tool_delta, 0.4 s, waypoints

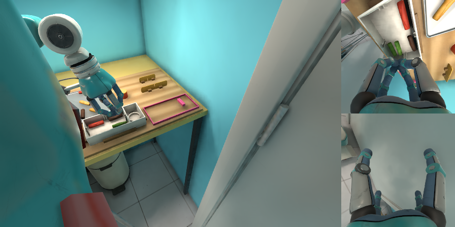R 316 547 -297, 47 66 58, 86 -20 -47, 126, tips 0 -73 123, 72 0 123, 0 72 123, -72 0 123. L -159 299 330, 27 96 -2, -76 22 61, 2, tips 0 8 121, 6 0 120, 0 -7 120, -6 0 120. Base. Head 52 43. Camera 1236, 0 68 73, 100 0 0

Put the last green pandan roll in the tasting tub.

R500500500m500500500 L511512520496529464508t500504502i505500504m500496504r495500504 B500500500 E500499
